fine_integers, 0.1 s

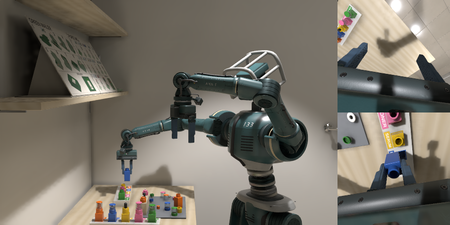R 394 -637 996, -1 0 -100, 90 -43 -1, 30. L 488 130 1288, 0 0 -100, 0 100 0, 110. Base. Camera 1217 1366 1485, -48 -88 -7, -88 48 0
39366,-63663,99640,-26502,-16781,168,3020,48833,12982,128841,-6,31412,-7,11000,0,0,0

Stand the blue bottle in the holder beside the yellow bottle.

40127,-66109,97248,-26591,-16709,287,2542,48834,12960,128869,5,31417,-10,11000,-6,8,-1
